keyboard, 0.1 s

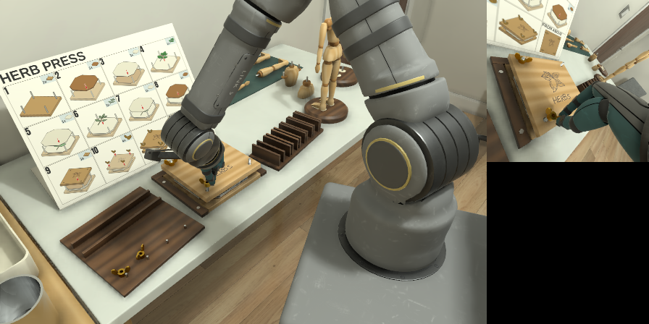R -73 511 607, -1 100 6, 30 -5 95, 0, tips 13 34 105, 15 44 105, 5 38 53. Base. Camera 586, -2 61 79, 100 2 0

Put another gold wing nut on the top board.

> a1 r1 i1
